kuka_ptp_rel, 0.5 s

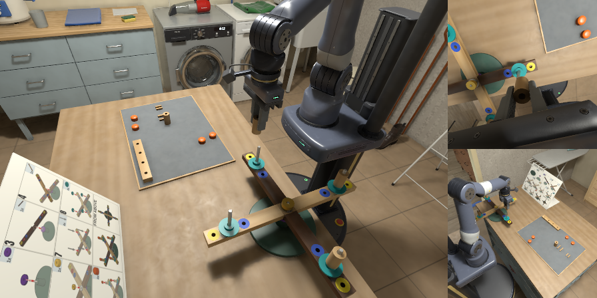R joints -25 18 91 0 71 21, 418 164 242, 0 0 -100, 6 -100 0, 25. Torso joints 533. Base. Camera 696 637 636, -26 -69 -67, -94 34 2

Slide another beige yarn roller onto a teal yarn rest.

PTP_REL {A1 -2.01, A2 -0.25, A3 0.33, A4 0.00, A5 -0.09, A6 2.01}
GRIP(0.4)
